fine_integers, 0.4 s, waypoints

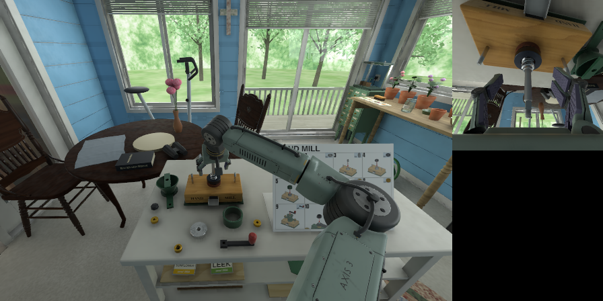R 816 128 137, 47 16 -87, -32 95 0, 90. Base. Camera 246 11 551, 86 10 -50, 12 -99 0
81566,12829,13687,-4277,25911,1162,9036,0,0,0

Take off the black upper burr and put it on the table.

81513,12763,13259,-4220,25888,1149,9033,1,1,1
